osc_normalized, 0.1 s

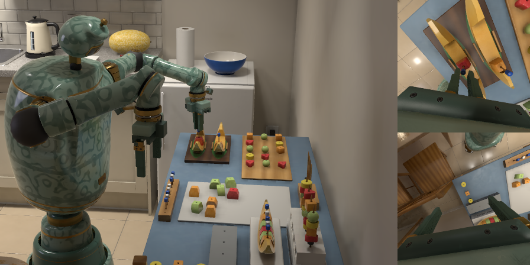R 454 -344 1130, 0 0 -100, 0 100 0, 110. L 361 513 903, 4 1 -100, 81 -58 2, 18. Base. Camera 901 -1559 1721, -23 90 -37, 97 25 1

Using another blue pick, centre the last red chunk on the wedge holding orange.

[0.000, 0.000, 0.000, 0.000, 0.000, 0.000, -1.00, 0.002, -0.052, 0.069, 0.000, 0.001, 0.013, 0.55, 0.000, 0.000, 0.000]
